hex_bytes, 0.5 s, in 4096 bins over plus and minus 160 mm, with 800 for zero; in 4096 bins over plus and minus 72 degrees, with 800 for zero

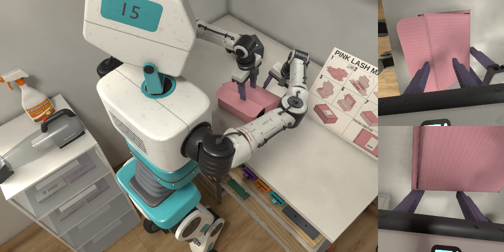R 285 1030 963, -22 95 21, -71 -31 64, 85. L 162 924 892, 11 99 12, 66 -17 74, 61. Base. Camera 1081, -7 78 62, 100 9 0

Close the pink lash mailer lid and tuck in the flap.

8008008008008008005698037C39667728077FD883800800800
